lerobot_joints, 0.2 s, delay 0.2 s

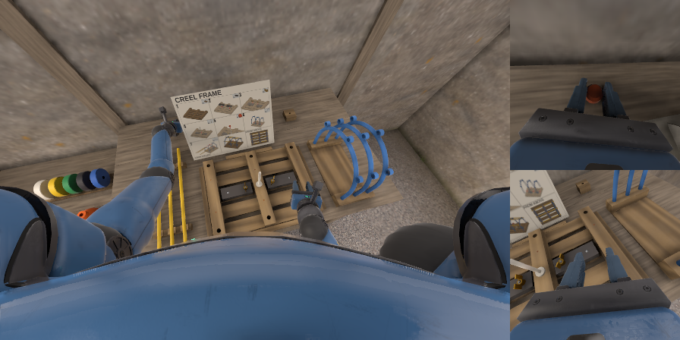R joints -29 -41 141 -34 -56 -138, 356 -180 125, 81 -8 -58, -9 -100 1, 40. L joints 21 37 39 39 -28 131, 771 412 20, 82 -1 -57, -1 -100 0, 31. Torso joints 628. Base. Head 0 63. Camera 94 0 774, 45 0 -89, 0 -100 0
{"right_j1.pos": -29.2, "right_j2.pos": -41.4, "right_j3.pos": 141.4, "right_j4.pos": -34.2, "right_j5.pos": -55.8, "right_j6.pos": -138.0, "right_grip.pos": 43, "left_j1.pos": 21.2, "left_j2.pos": 36.9, "left_j3.pos": 38.7, "left_j4.pos": 39.4, "left_j5.pos": -28.4, "left_j6.pos": 131.3, "left_grip.pos": 33, "t1.pos": 627.8, "forward.pos": 0.0, "left.pos": 0.0, "turn_left.pos": 0.0, "pan.pos": 0.1, "tilt.pos": 63.0}

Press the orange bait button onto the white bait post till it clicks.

{"right_j1.pos": -29.3, "right_j2.pos": -41.5, "right_j3.pos": 141.5, "right_j4.pos": -34.3, "right_j5.pos": -55.8, "right_j6.pos": -137.9, "right_grip.pos": 43, "left_j1.pos": 21.3, "left_j2.pos": 34.6, "left_j3.pos": 46.6, "left_j4.pos": 34.0, "left_j5.pos": -32.9, "left_j6.pos": 137.6, "left_grip.pos": 0, "t1.pos": 627.8, "forward.pos": 0.2, "left.pos": 0.0, "turn_left.pos": 0.0, "pan.pos": 0.0, "tilt.pos": 63.0}
